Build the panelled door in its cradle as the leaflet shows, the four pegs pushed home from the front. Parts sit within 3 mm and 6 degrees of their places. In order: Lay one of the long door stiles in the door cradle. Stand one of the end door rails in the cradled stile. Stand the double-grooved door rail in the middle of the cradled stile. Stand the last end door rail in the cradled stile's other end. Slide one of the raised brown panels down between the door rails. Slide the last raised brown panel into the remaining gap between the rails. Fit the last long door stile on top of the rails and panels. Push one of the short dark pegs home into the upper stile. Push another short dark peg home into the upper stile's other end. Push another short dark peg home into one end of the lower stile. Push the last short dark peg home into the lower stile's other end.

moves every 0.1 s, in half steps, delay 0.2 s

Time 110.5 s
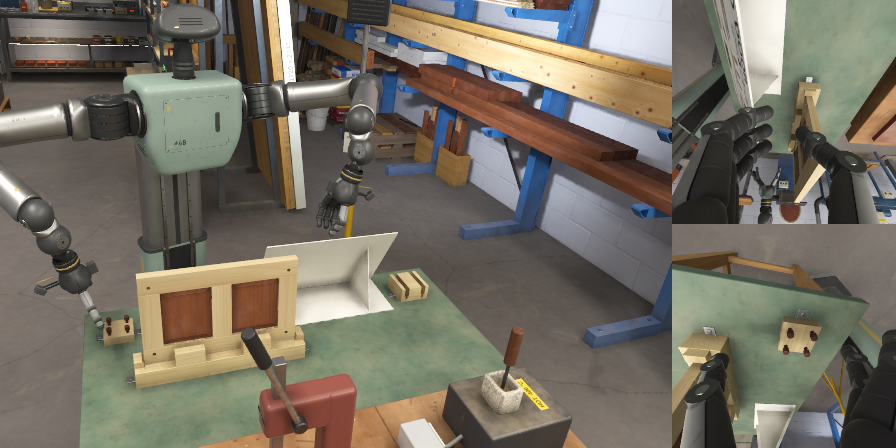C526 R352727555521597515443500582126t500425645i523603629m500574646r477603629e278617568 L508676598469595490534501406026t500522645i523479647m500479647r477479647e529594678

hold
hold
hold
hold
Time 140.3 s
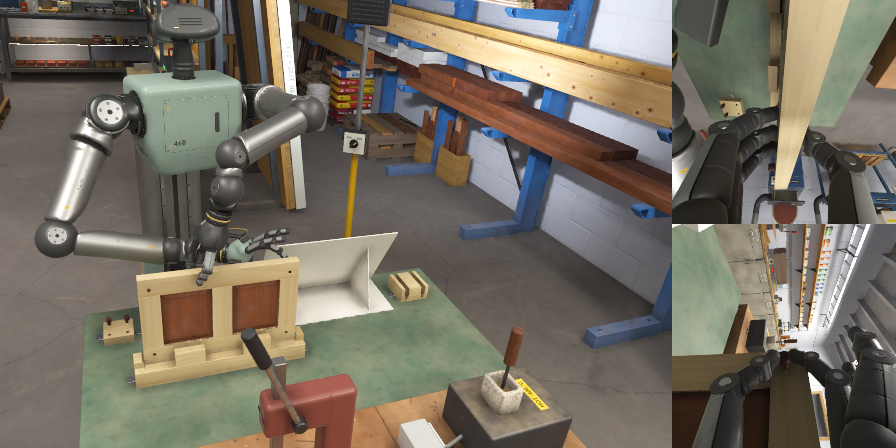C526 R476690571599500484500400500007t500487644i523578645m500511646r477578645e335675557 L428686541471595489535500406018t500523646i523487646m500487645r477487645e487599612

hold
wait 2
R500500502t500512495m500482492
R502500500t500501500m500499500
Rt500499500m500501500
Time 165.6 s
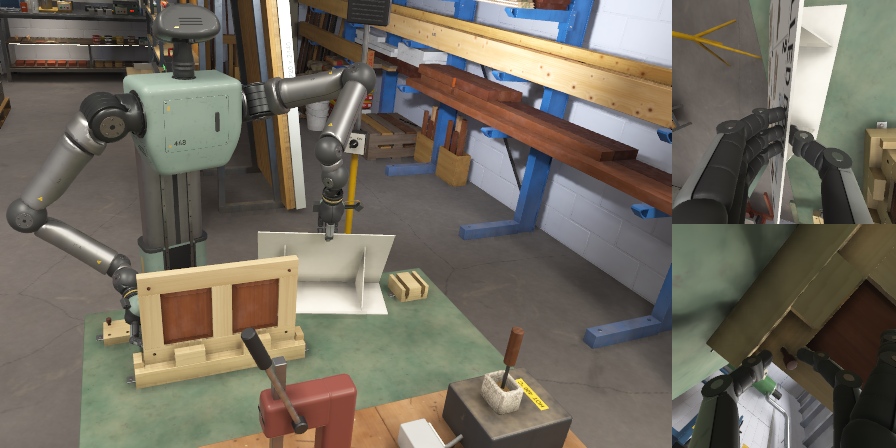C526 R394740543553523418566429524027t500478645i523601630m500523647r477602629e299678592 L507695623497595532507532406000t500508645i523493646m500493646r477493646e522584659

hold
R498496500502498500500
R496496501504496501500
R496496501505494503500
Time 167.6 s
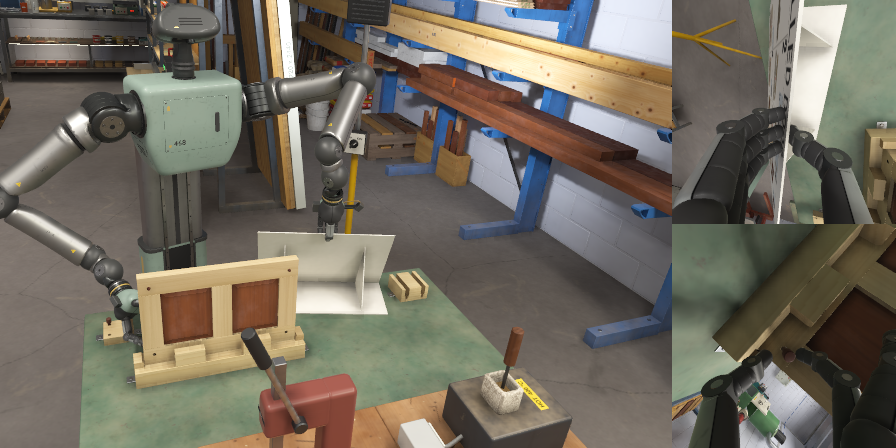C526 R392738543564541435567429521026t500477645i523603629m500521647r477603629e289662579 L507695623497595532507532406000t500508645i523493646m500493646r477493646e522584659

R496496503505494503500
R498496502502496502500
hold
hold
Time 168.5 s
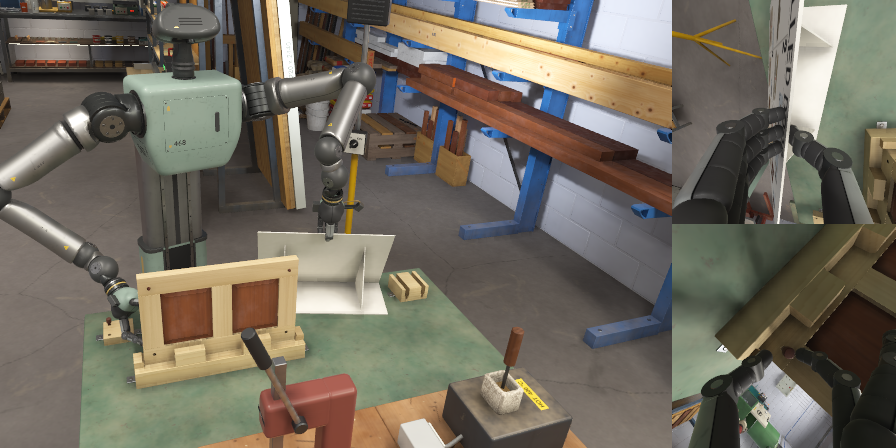C526 R391737543566545440568430521026t500477645i523603629m500521647r477603629e287656575 L507695623497595532507532406000t500508645i523493646m500493646r477493646e522584659

R511496506505520507500
R509496504505518505500
R505494505505516503500
hold
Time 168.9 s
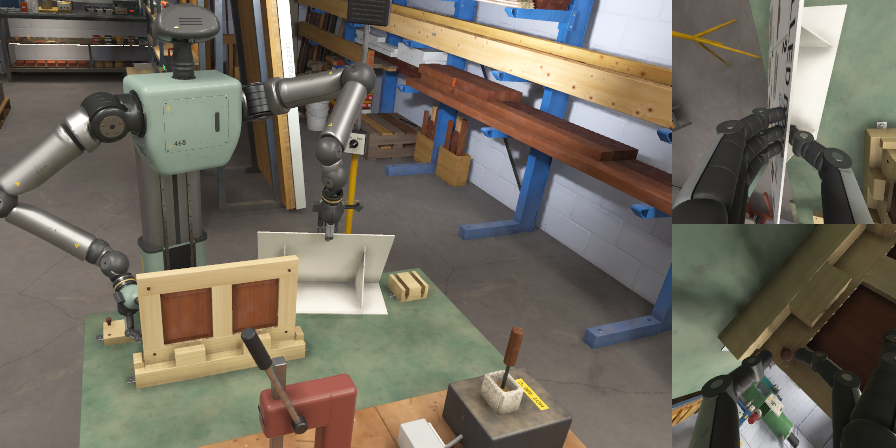C526 R393737543555551434573432509026t500477645i523603629m500521647r477603629e289662578 L507695623497595532507532406000t500508645i523493646m500493646r477493646e522584659

R501498504
R500500502
hold
Rt500502500m500498500
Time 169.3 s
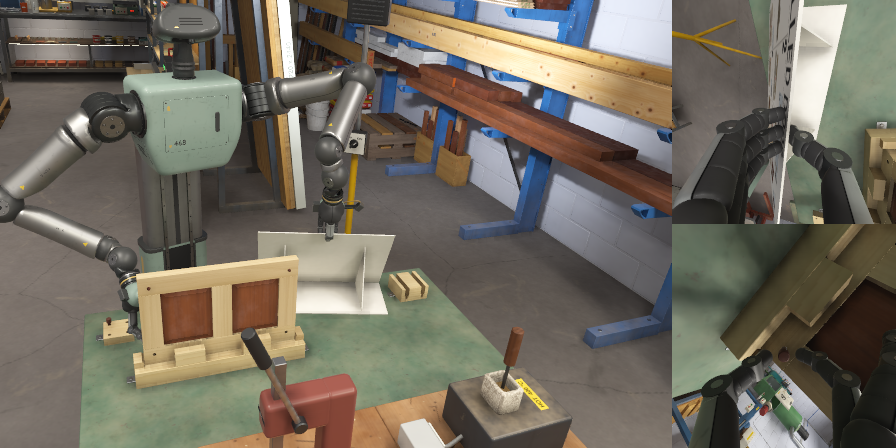C526 R394736543550553431574433502026t500477645i523603629m500521647r477603629e291665581 L507695623497595532507532406000t500508645i523493646m500493646r477493646e522583659

Rt500506500m500495500
Rm500495500
Rt500506500m500495500
Rt500506500m500495500
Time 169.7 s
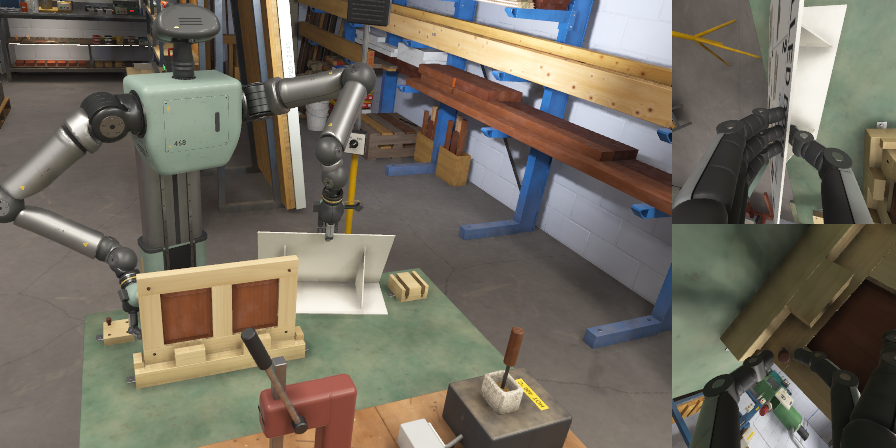C526 R394736543550553431574433502020t500480645i523603629m500518647r477603629e291666581 L507695623497595532507532406000t500508645i523493646m500493646r477493646e522584659

Rt500506500m500495500
Rt500506500m500495500
Rt500505498i500499501m500492497r500499501
Rt500513493i500496503m500479489r500495504
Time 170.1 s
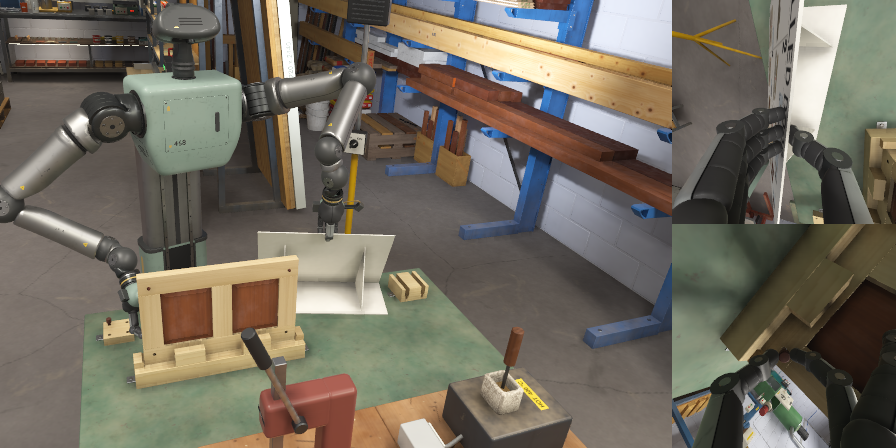C526 R394736543550553431574433502011t500486646i523603629m500514647r477603629e291666581 L507695623497595532507532406000t500508645i523493646m500493646r477493646e522584659

R500498500t500521488i500494505m500467480r500494505
Rt500523487i500494505m500466479r500494505
Ri500494505m500466480r500494505
Ri500494505r500494505
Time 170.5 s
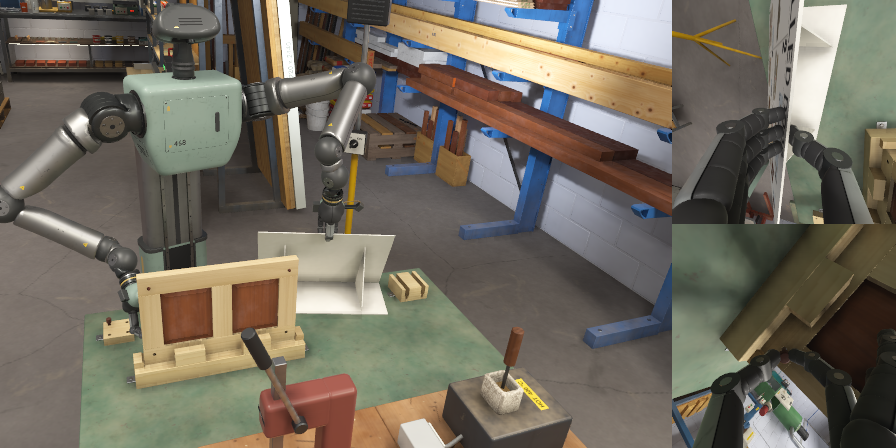C526 R394736543550553431574433502007t500488644i523598632m500512646r477598633e291665581 L507695623497595532507532406000t500508645i523493646m500493646r477493646e522584659

Rt500517492i500493505m500473486r500493505
Rt500511496i500493504m500481492r500493504
R498498502t500509496i500493504m500483493
Ri500493504r500495503
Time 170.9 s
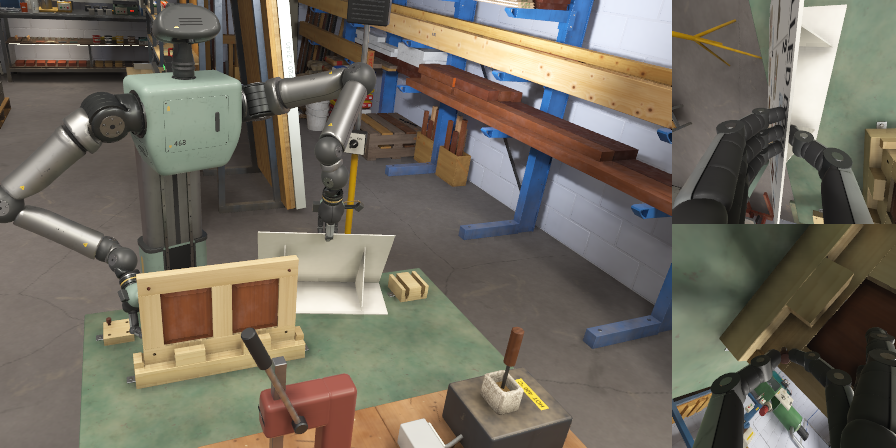C526 R394736543550553431574433502007t500488644i523591638m500512646r477591639e291665581 L507695623497595532507532406000t500508645i523493646m500493646r477493646e522583659

Rt500510496i500493504r500493504
Ri500493504
hold
Ri500496502
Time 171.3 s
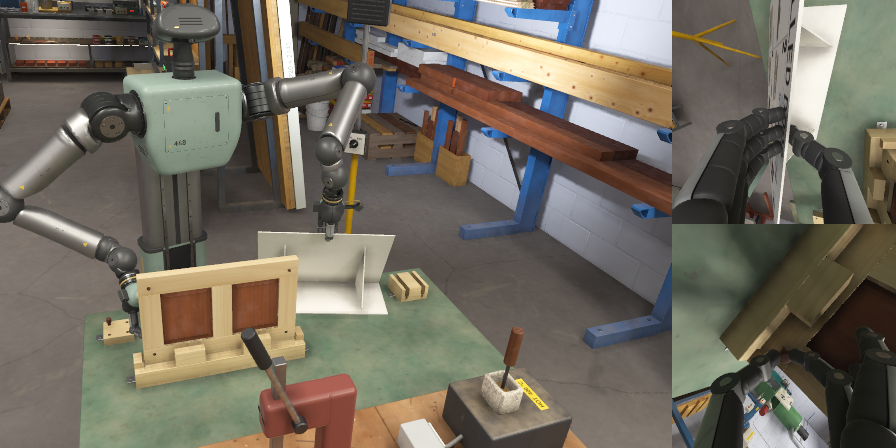C526 R394736543550553431574433502008t500487645i523583643m500513647r477583643e291665581 L507695623497595532507532406000t500508645i523493646m500493646r477493646e522583659

hold
R500500500498500500500
R500500500496500499500
R500502500489500496500t500512495m500481491r500499500
R500506500482500493500t500514494m500478489
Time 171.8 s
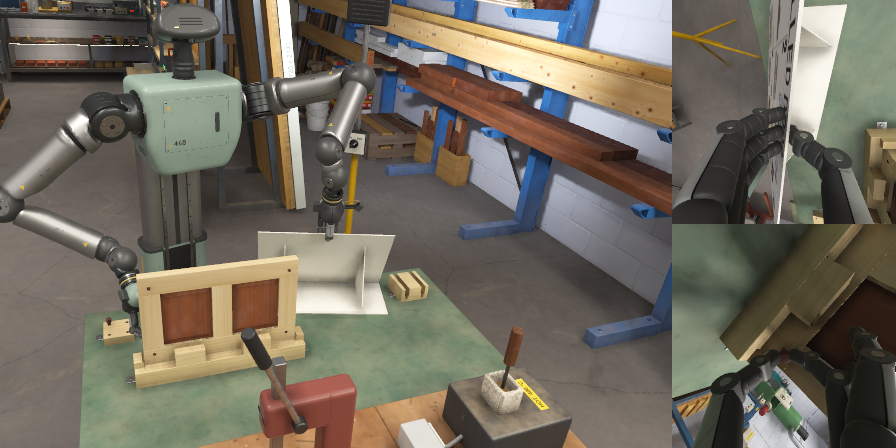C526 R394736543550553431574433502008t500487645i523578645m500513646r477581644e291666581 L507695623497595532507532406000t500508645i523493646m500493646r477493646e522584659

R500510500478500492500t500516493m500474487r500499500
R500510500478502492500t500518491m500471484r500498501
R500506500482502493500t500520490m500469482
R500504500487500494500t500522488m500466479
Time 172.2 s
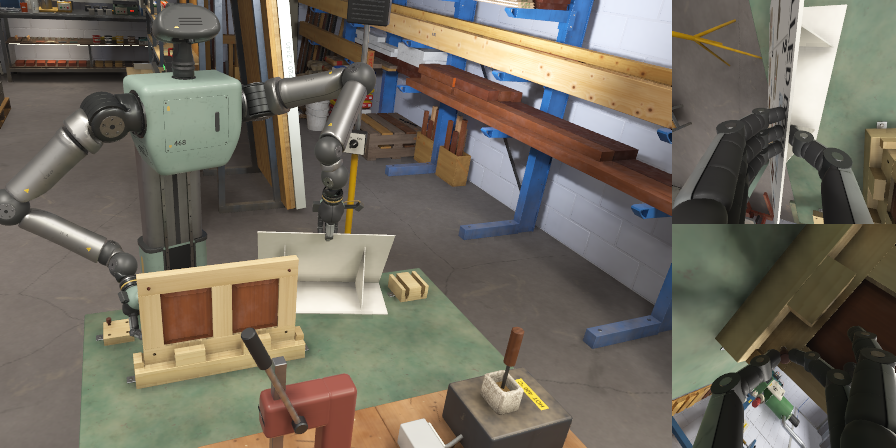C526 R394737543552543426571431510007t500487645i523578645m500512646r477579644e293670585 L507695623497595532507532405000t500508645i523493646m500493646r477493646e522584659

hold
hold
R500498500498500500500 L498498502
hold
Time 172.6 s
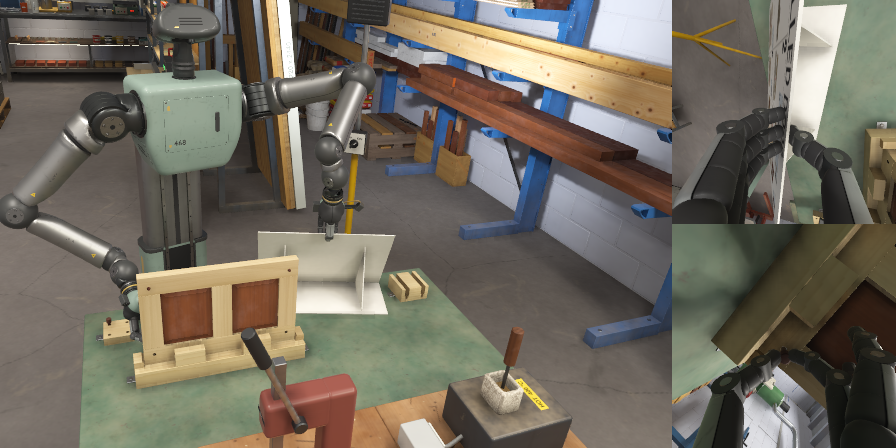C526 R394739543553533422569429517006t500488644i523578645m500512646r477578645e295674589 L507695623497595532507532406000t500508645i523493646m500493646r477493646e522584659

hold
R502500498495502497500
R502502498489502496500
R502504498485500495500
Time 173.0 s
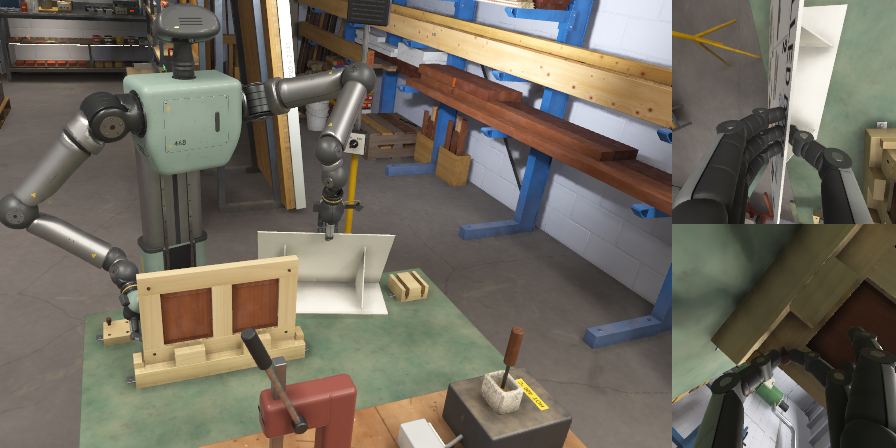C526 R394738543553533422569430517006t500488644i523578645m500512646r477578645e295674589 L507695623497595532507532406000t500508645i523493646m500493646r477493646e522583659

R502508498482500493500
R501506496482502491500
R501504496484502493500
Re515512501
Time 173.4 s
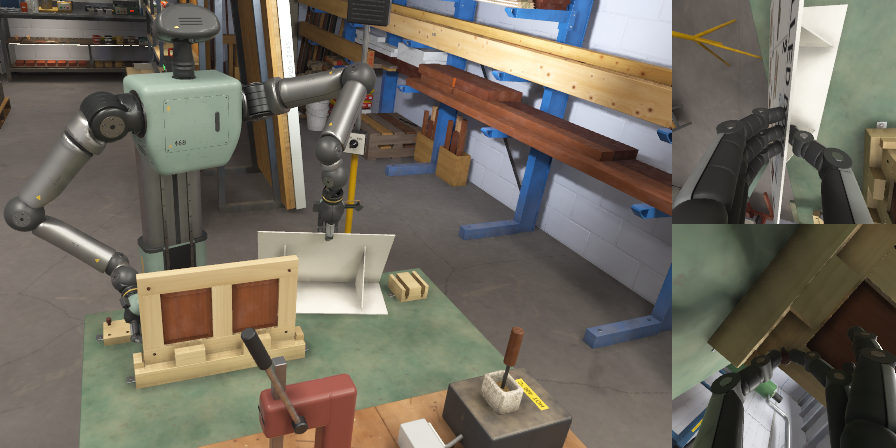C526 R394740543554523419566429524006t500488644i523578645m500512646r477578645e298678592 L507695623497595532507532405000t500508645i523493646m500493646r477493646e522583659

R502500498496500499500
hold
hold
R500496498t500516493m500473486
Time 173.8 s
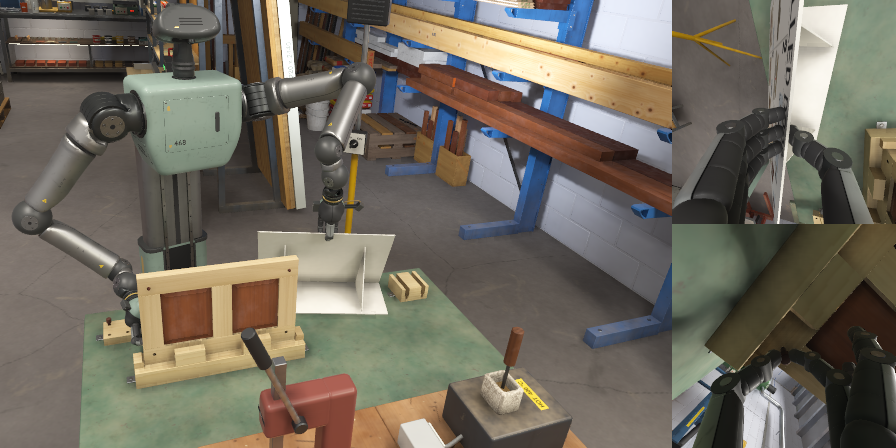C526 R394740543554515417564429529006t500489644i523578645m500512646r477578645e301681594 L507695623497595532507532405000t500508645i523493646m500493646r477493646e522583659

R500496500t500505498m500490496
R500498500t500499500m500500501
Rm500501500
R500498500
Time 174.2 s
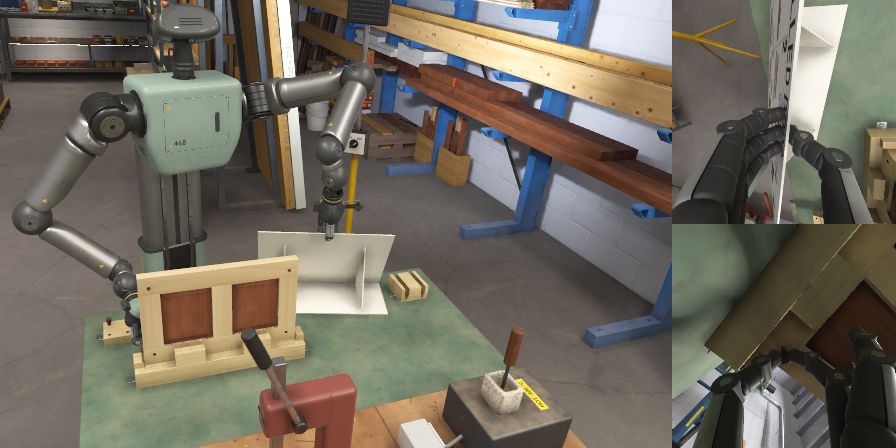C526 R394740543554515417564429529008t500488644i523578645m500513646r477578645e301681594 L507695623497595532507532405000t500508645i523493646m500493646r477493646e522583659

R498498502t500499500m500500499
R494498513t500498499m500501499
R490498524m500501499e491498518
R489498529t500498500e490500524
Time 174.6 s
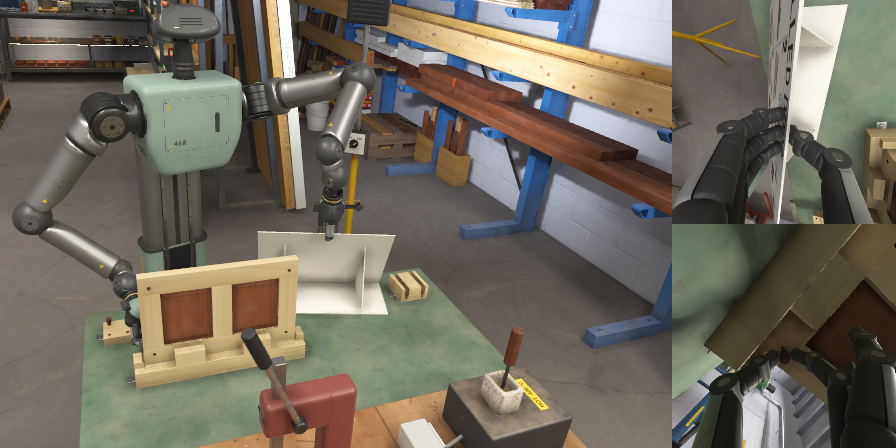C526 R394740543554515417564429529011t500486644i523578645m500515647r477578645e301681594 L507695623497595532507532406000t500508645i523493646m500493646r477493646e522583659

R491496526i500509495m500501500r500509495e492500522
R495498517t500498501i500514492r500514492e494500513
Rt500497501i500516491m500501501r500516491
Ri500515490r500515490
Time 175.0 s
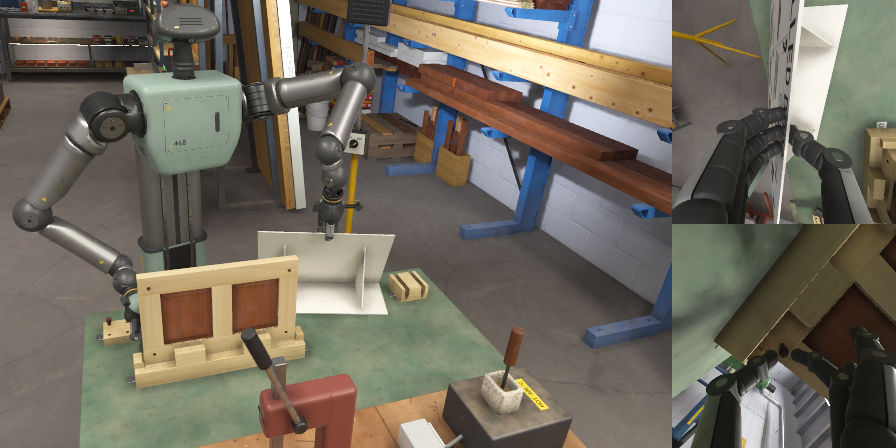C526 R392740549554515417564429529014t500484644i523582643m500516646r477582643e299681598 L507695623497595532507532405000t500508645i523493646m500493646r477493646e522583659

Ri500511492r500511492
Rt500501501i500507494m500498500r500507494
Rt500504501m500495500
Rm500495500
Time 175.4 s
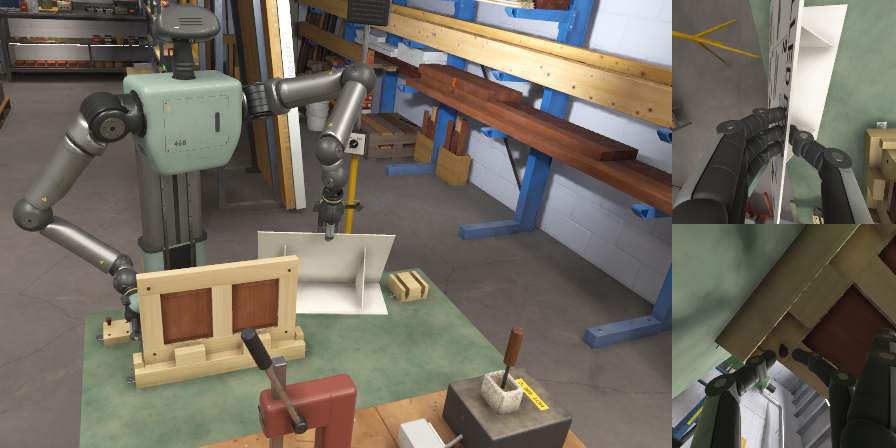C526 R392740549554515417564429529017t500482645i523599632m500517647r477598633e299681599 L507695623497595532507532406000t500508645i523493646m500493646r477493646e522583659

Rt500505500m500495500
Rt500506500m500495500
Rt500506500m500495500
Rt500506500m500494500
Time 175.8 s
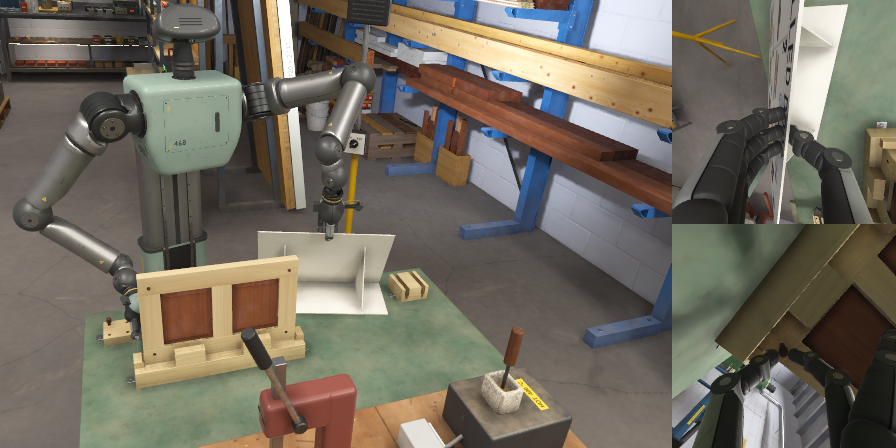C526 R392740549554515417564429529007t500486645i523602630m500511647r477602630e299681599 L507695623497595532507532405000t500508645i523493646m500493646r477493646e522583659

Rt500502499m500498499
R498498500t500507497i500499501m500489495r500499501
R501498494t500515492i500496503m500478488r500497503
R504500487t500517492i500492506m500476487r500492507
R505498483t500510495i500494505m500486493
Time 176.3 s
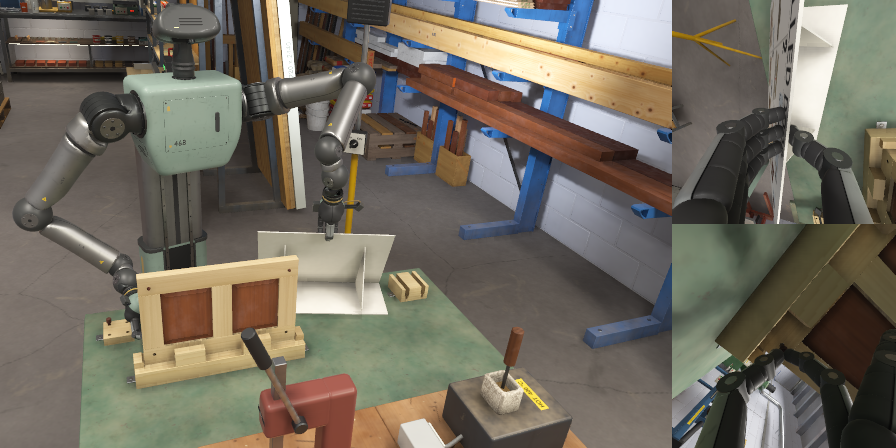C526 R392740549554515417564429529000t500492645i523602630m500506646r477602630e299681599 L507695623497595532507532406000t500508645i523493646m500493646r477493646e522583659

R506496480t500502499i500494505m500496499r500493505
R508496478t500501499i500493505m500497499r500494504
R509498472i500496503m500498499r500497502
R510498468t500502499i500499500r500498501
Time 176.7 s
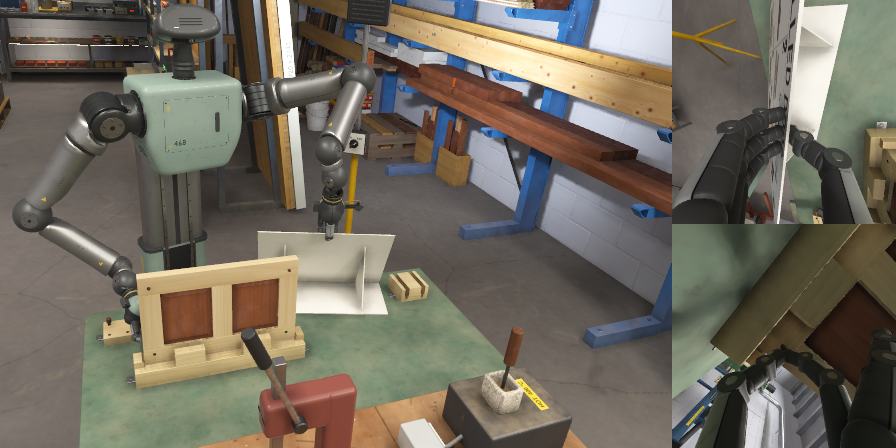C526 R393740546554515417564429529000t500493644i523595635m500505646r477594636e299681598 L507695623497595532507532405000t500508645i523493646m500493646r477493646e522583659

R512496465t500511495i500501499m500486494
R511494463t500519490i500499500m500475486r500498501
R510494466t500523487i500495503m500470481r500495503
R506492470t500523487i500493504r500493504
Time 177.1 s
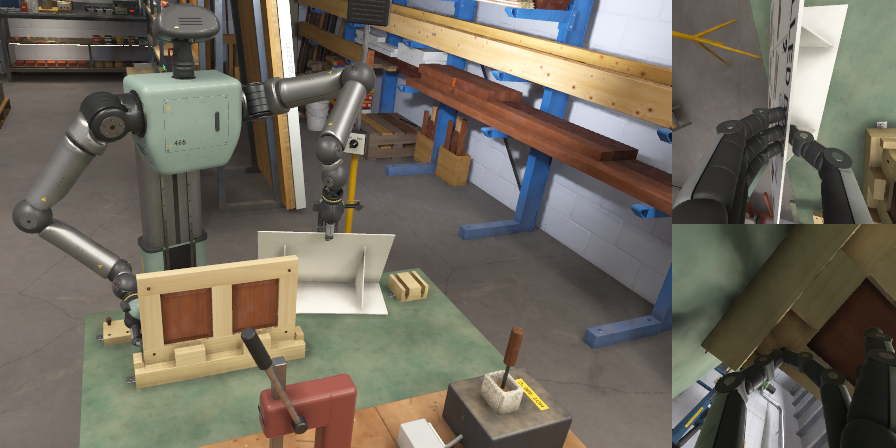C526 R395740541554515417564429529000t500491645i523591638m500504644r477590639e300681596 L507695623497595532507532405000t500508645i523493646m500493646r477493646e522584659

Ri500493504r500493504
Ri500493504r500494503
Rt500523488i500494503m500470482r500495502
R505494475t500522488m500471482
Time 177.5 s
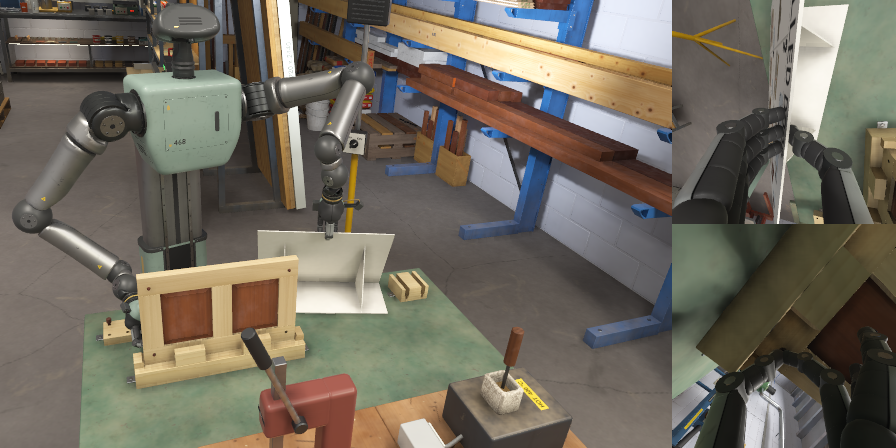C526 R395740540555516418564429529000t500492644i523585642m500503643r477584642e301681595 L507695624497595531507532405000t500508645i523493646m500493646r477493646e522584659

R498492488t500514493i500503498m500481490r500504498
R491490506500502500500t500497499i500514492m500501499r500516491
R488484523510500500500t500486501i500514492m500517503
R485476538522498500500t500485501i500516489m500518502r500513491
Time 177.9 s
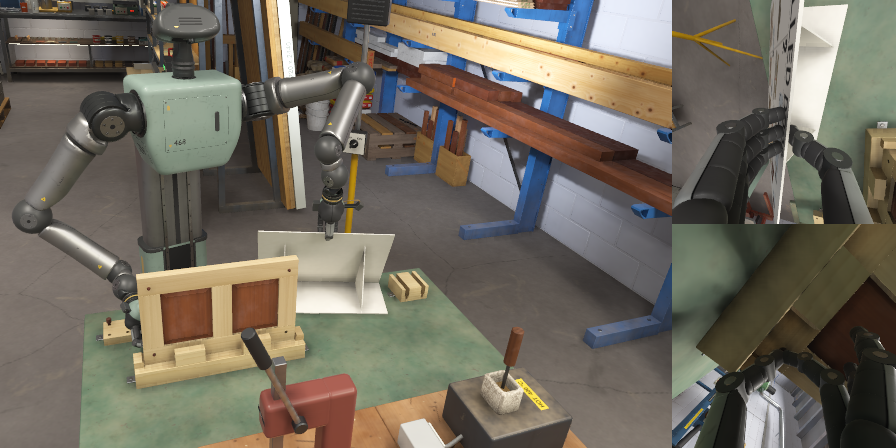C526 R395740540554516418564429529000t500492644i523580644m500504644r477580644e300681595 L507695624497595532507532405000t500508645i523493646m500493646r477493646e522584659

R487468537530496498500i500512491r500511491
R492466530536496497500m500507501
R490470522538494499500r500505496
R487476519538494499500
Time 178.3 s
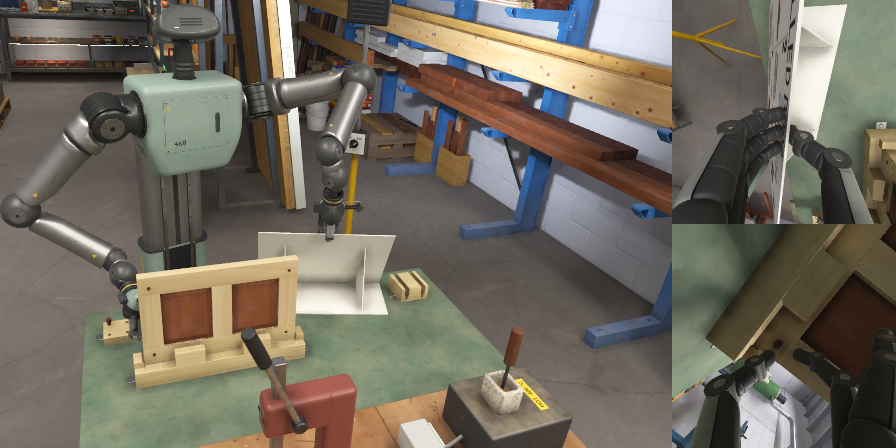C526 R392736546555527421564425519022t500480645i523599632m500520646r477598633e293674593 L507695623497595532507532406000t500508645i523493646m500493646r477493646e522583659

R483486518536496499500
R479494516536496497500
R472502516538494497500
R469508516538494497500
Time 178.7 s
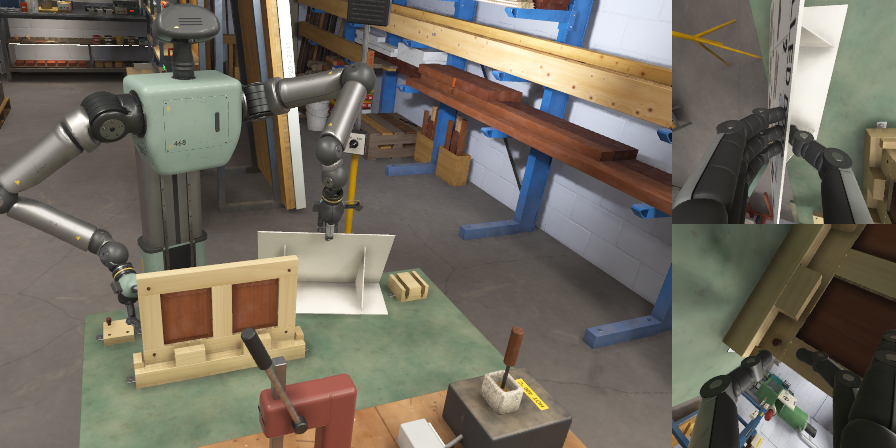C526 R390731550558548434563422499027t500477645i523603629m500522647r477603629e285660583 L507695623497595532507532406000t500508645i523493646m500493646r477493646e522583659

R468510514536496497500
R468512514538496497500
R466510515538494497500
R466510515538494497500
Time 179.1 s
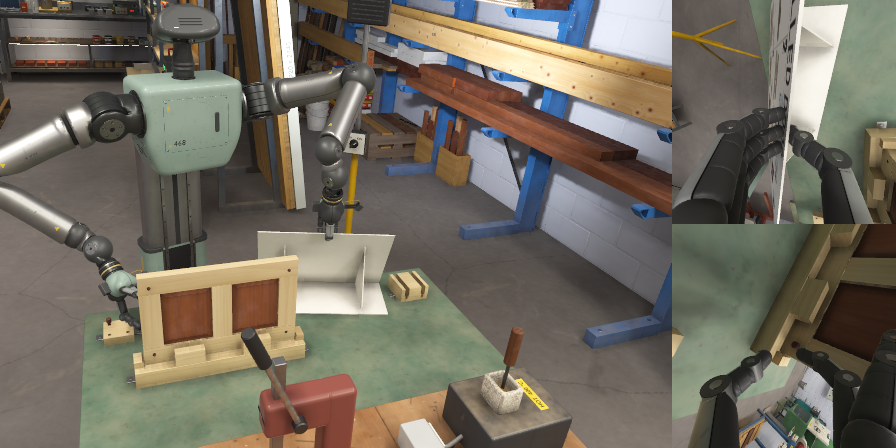C526 R383733553561562451561424479028t500477645i523603629m500522647r477603629e281642572 L507695623497595532507532406000t500508645i523493646m500493646r477493646e522583659

R467510517538496497500
R467508517538496499500
R467506517538496499500
R469504516538496497500
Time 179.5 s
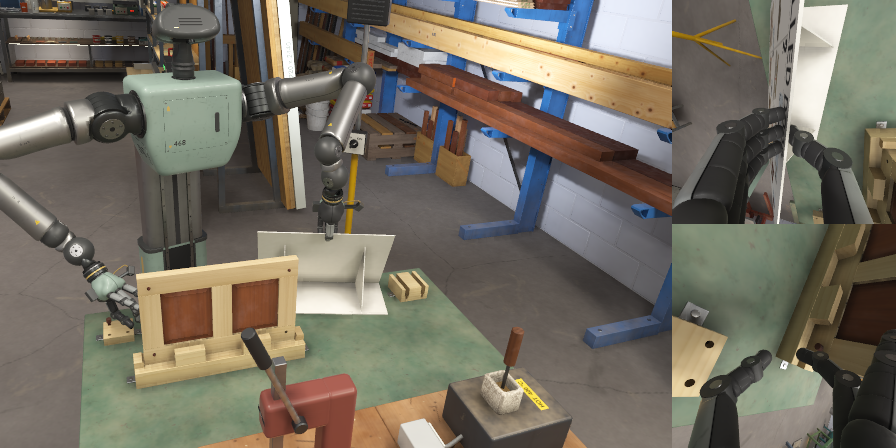C526 R376736557564571473560431460028t500477645i523603629m500522647r477603629e282626564 L507695623497595532507532406000t500508645i523493646m500493646r477493646e522583659

R471504518538496497500
R471504518538496499500
R473502517538496499500
R471500518538496497500
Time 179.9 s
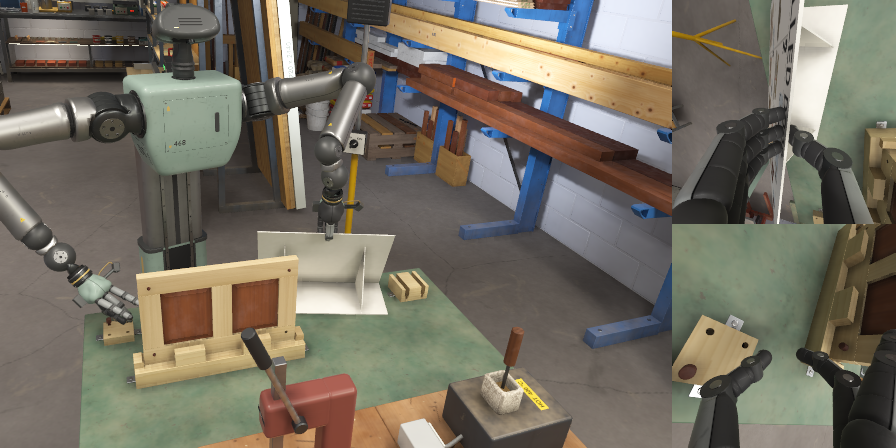C526 R369737561566575496560444443028t500477645i523603629m500522647r477603629e283617561 L507695623497595532507532406000t500508645i523493646m500493646r477493646e522583659

R471498520536496497500
R474498521536496499500
R474500521538496499500
R473500519538498499500
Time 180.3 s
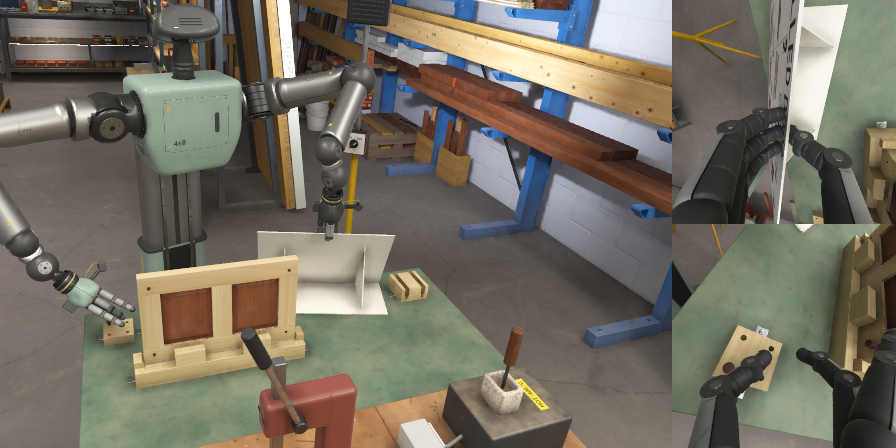C526 R363738565568571519561461431028t500477645i523603629m500522647r477603629e283615560 L507695623497595532507532406000t500508645i523493646m500493646r477493646e522583659

R473502519538500499500
R475502519536502499500
R475500519535504499500
R479500518531506500500
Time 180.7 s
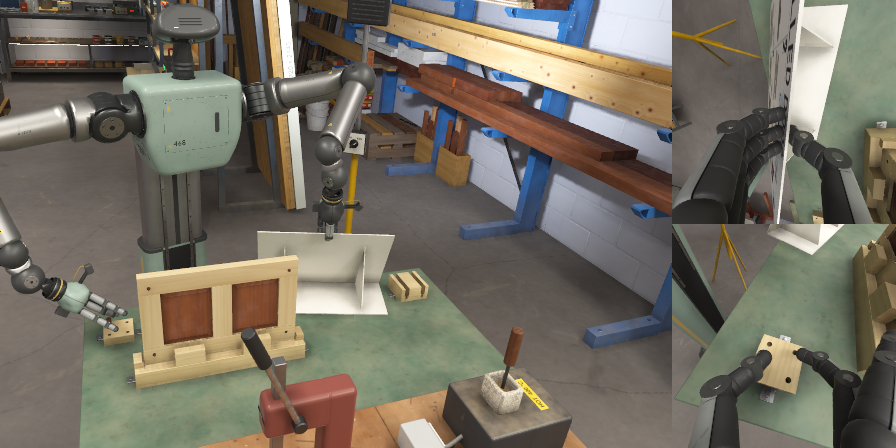C526 R357738569568562539561481423028t500477645i523603629m500522647r477603629e283620561 L507695623497595532507532406000t500508645i523493646m500493646r477493646e522583659

R487502515522504500500
R490500510514502499500
hold
hold
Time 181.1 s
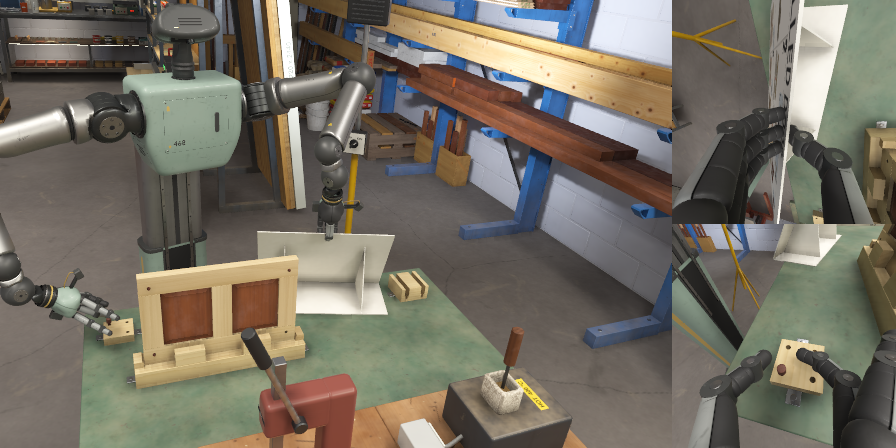C526 R352738572570551550558499419028t500477645i523603629m500522647r477603629e283626563 L507695623497595532507532406000t500508645i523493646m500493646r477493646e522583659

R500498502500500500500
hold
R501502504
R501512504
R501526506498500502500
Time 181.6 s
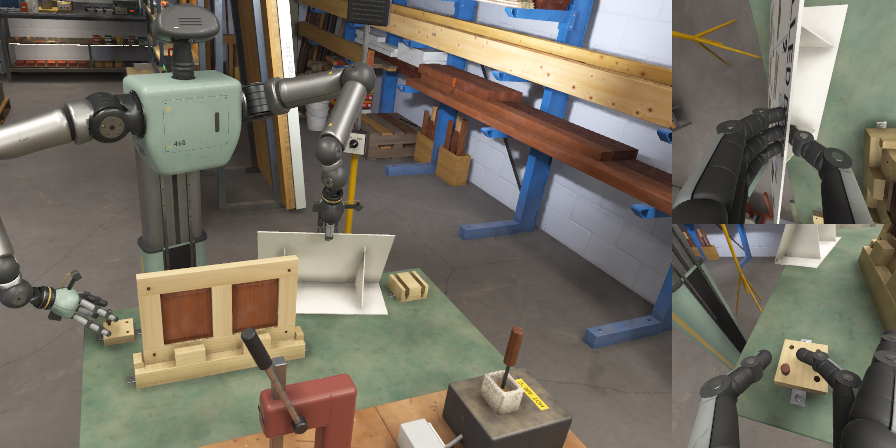C526 R352738573570549551558501419028t500477645i523603629m500522647r477603629e283627563 L507695623497595532507532406000t500508645i523493646m500493646r477493646e522583659

R501534506
R501536504t500502500m500498500
R500530502t500505500m500495500
R500520502
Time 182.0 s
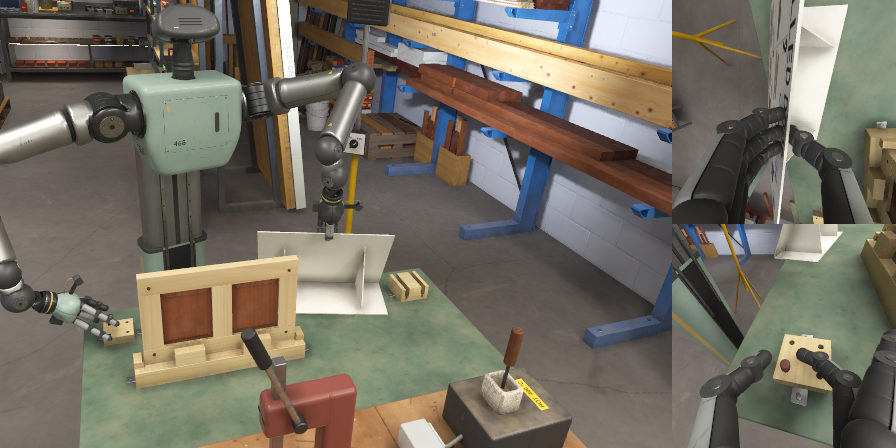C526 R352744573570550551558501419028t500477645i523603629m500522647r477603629e283632564 L507695623497595532507532406000t500508645i523493646m500493646r477493646e522583659

Rt500505500m500495500
R500502502t500505500m500495500
Rt500505500m500495500
R501498504t500505500m500495500
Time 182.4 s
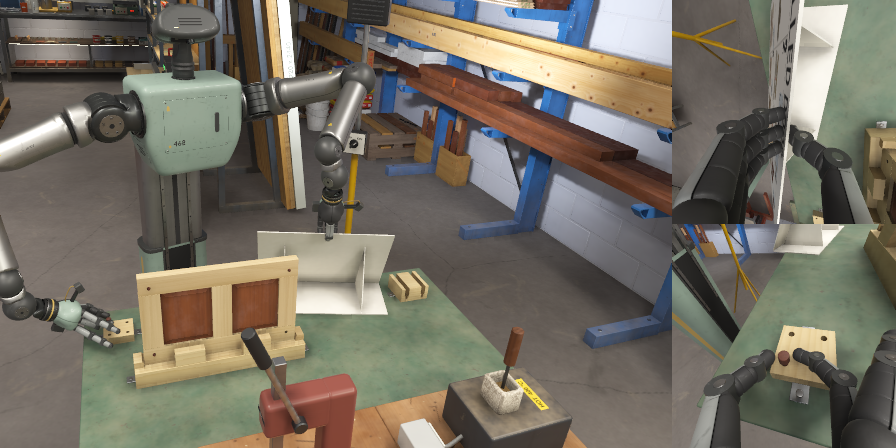C526 R352749573570550551558501419018t500481645i523603629m500517647r477603629e284637565 L507695623497595532507532406000t500508645i523493646m500493646r477493646e522583659

Rt500505500m500495500
Rt500504498m500492497
Rt500512494i500497503m500479489r500497503
Rt500520489i500494505m500468480r500494505
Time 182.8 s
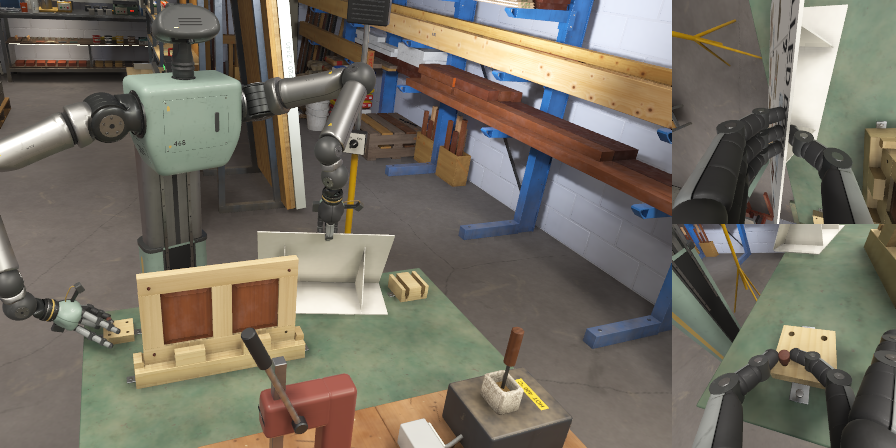C526 R352749573570550551558501419011t500485645i523603629m500514647r477603629e284638565 L507695623497595532507532406000t500508645i523493646m500493646r477493646e522583659

Rt500522488i500492506m500467479r500494505
Rt500522489i500494505m500467480r500494505
Ri500494505r500494505
Ri500493505r500494505
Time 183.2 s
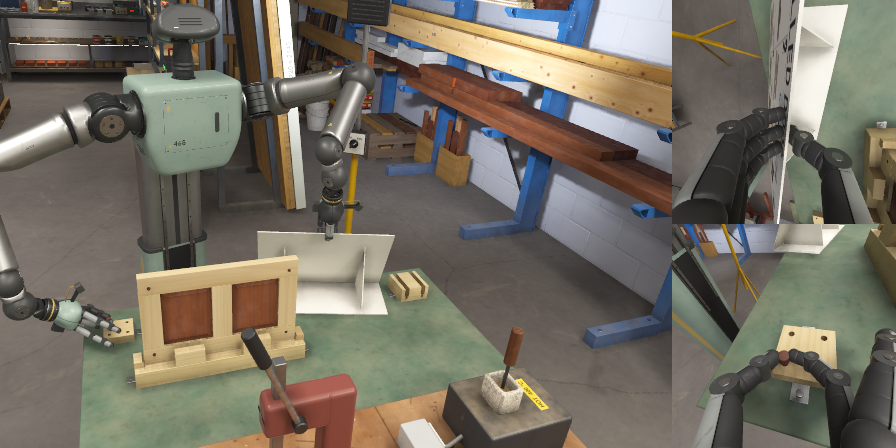C526 R352749573570550551558501419007t500487644i523597634m500511646r477598633e284638565 L507695623497595532507532406000t500508645i523493646m500493646r477493646e522583659

R500488502i500494504r500494504
R500470502
R507454503498500500500i500496502r500497502
R520442506494498499500i500496502r500496502
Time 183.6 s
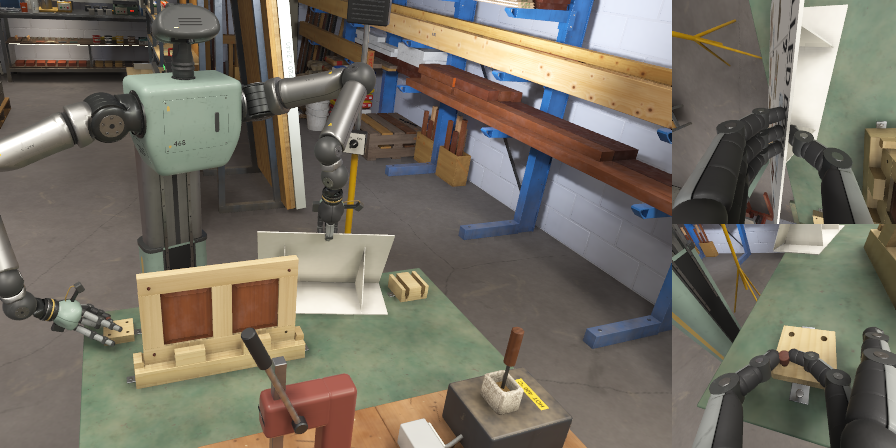C526 R352748573570550551558502419007t500487644i523589640m500511646r477591639e284637565 L507695623497595532507532406000t500508645i523493646m500493646r477493646e522583659

R542448508484494499500i500496502
R569474507474490501500i500495502r500497502
R587494508467488500500i500495502r500496502
R591498509465486501500i500495502
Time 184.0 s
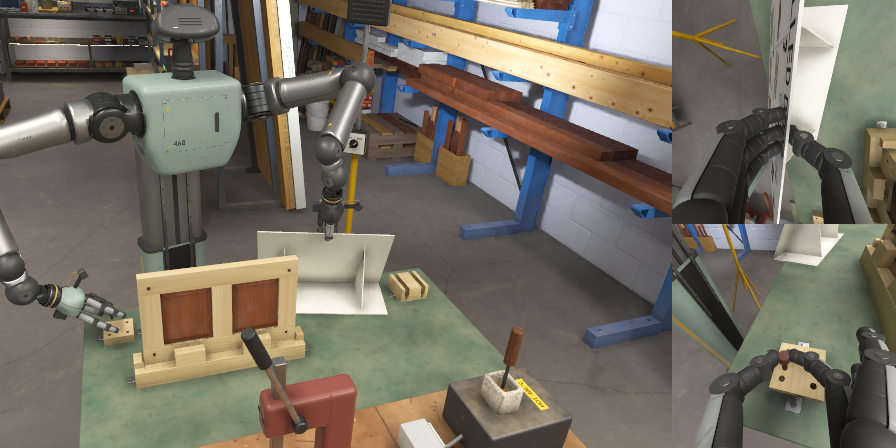C526 R357738573569554549560496420007t500487644i523585642m500511646r477586641e283625562 L507695623497595532507532406000t500508645i523493646m500493646r477493646e522583659

R591498509465486501500 Li500513494m500511496
R589498509465488501500i500497501r500498501
R592498511465488501500r500497501
R592498513465486501500e526566499
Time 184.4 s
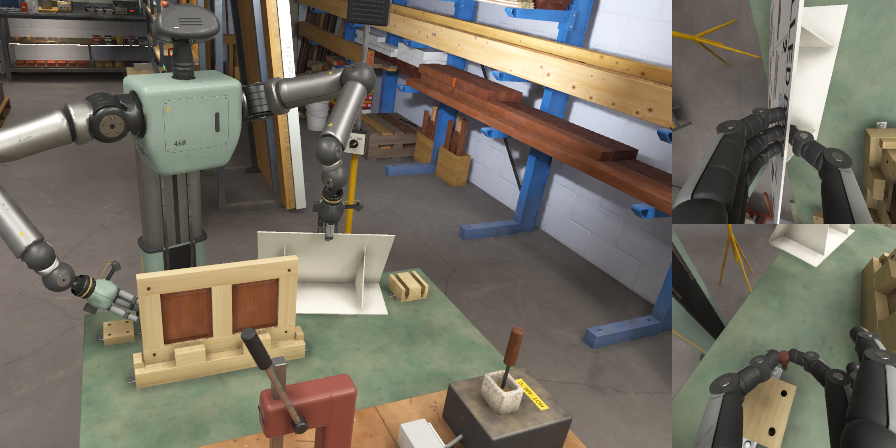C526 R376737574564565541568478430007t500487644i523579644m500511646r477582644e284630562 L507695623497595532507532406000t500508645i523493646m500493646r477493646e522583659

R594498514464486501500e534572497
R597498518464488503500r500498501
R598498520466488503500
R598496522465486501500
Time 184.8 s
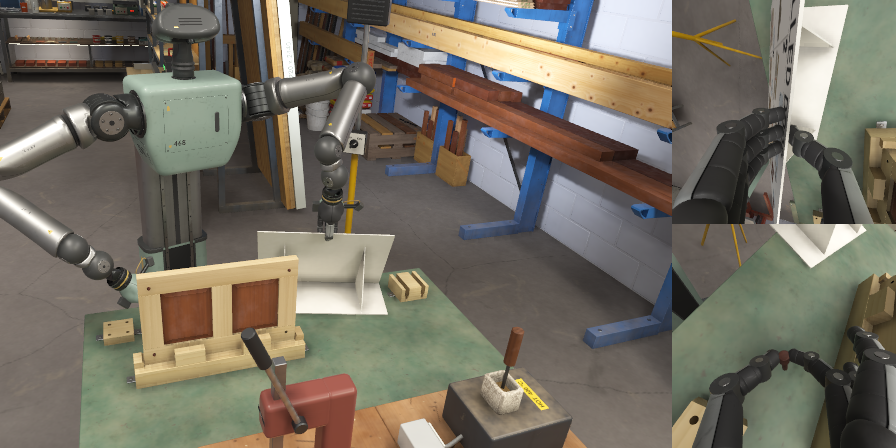C526 R396737576560575529574462445007t500487644i523577645m500511646r477579645e289643563 L507695623497595532507532406000t500508645i523493646m500493646r477493646e522583659

R596498522465488501500
R598498522465488501500
R598496520464488501500
R595498516464488501500
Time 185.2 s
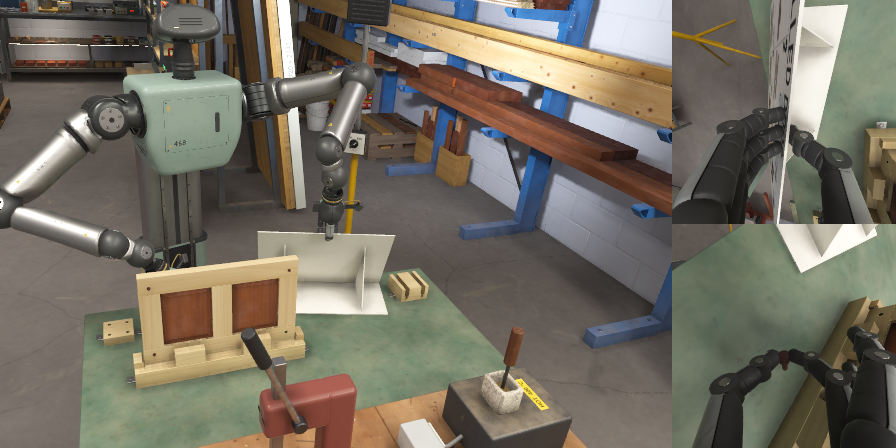C526 R418737580557581515579451464007t500487644i523577645m500511646r477577645e302663564 L507695623497595532507532406000t500508645i523493646m500493646r477493646e522583659

R592500513466488503500
R589500509466486503500e593544505
R587500506465486501500e587530499
R580502501465488501500e581518497
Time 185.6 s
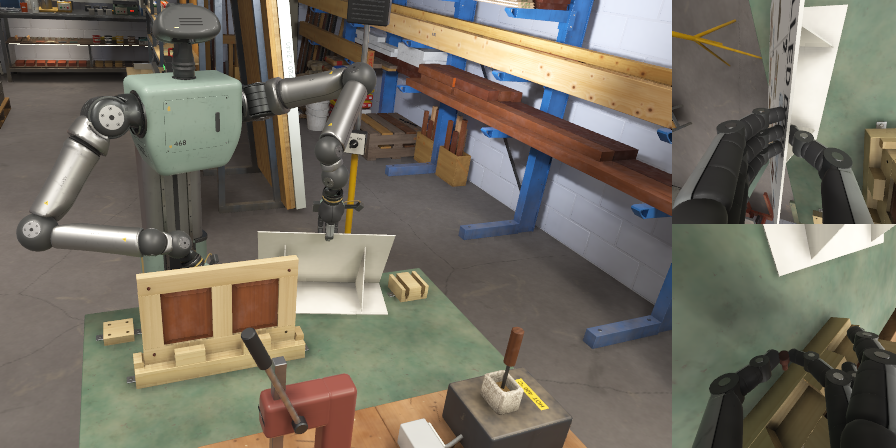C526 R439737583556583499582445485007t500487644i523577645m500511646r477577645e322678566 L507695623497595532507532406000t500508645i523493646m500493646r477493646e522583659

R579504497465488501500e585508488
R578504493465488501500e589494477
R573502490465488501500 L498500502
R567502489469488500500
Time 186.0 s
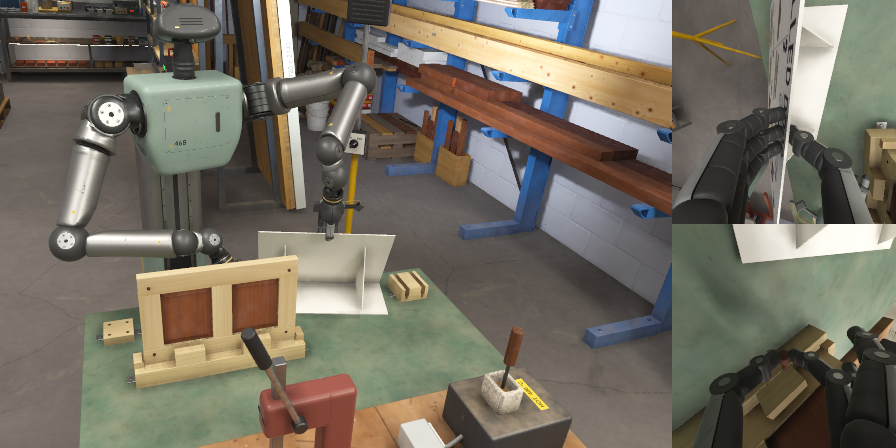C526 R458738583555581483583445508007t500487644i523577645m500511646r477577645e341683565 L507695623497595532507532405000t500508645i523493646m500493646r477493646e522583659

R552502486478490500500
R530500478488496500500
R514498479
R502496491
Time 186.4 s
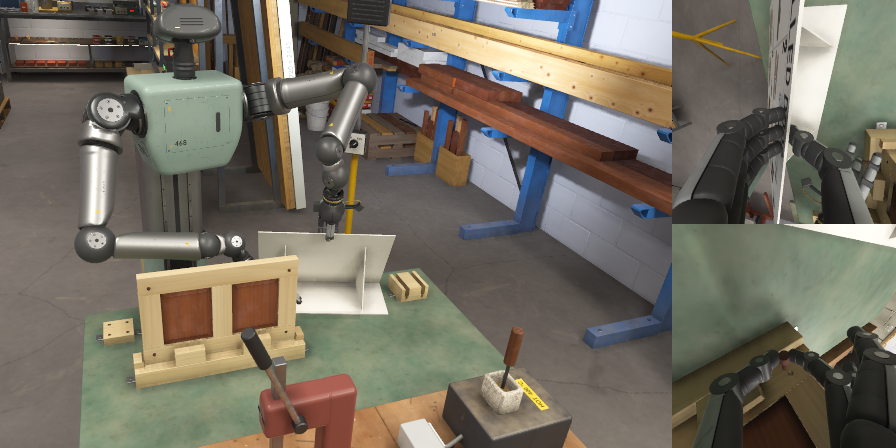C526 R473739580557577470582450527007t500487644i523577645m500511646r477577645e358679560 L507695623497595532507532406000t500509645i523493646m500493646r477493646e522583659

hold
R498498500
hold
R498500500500498498500
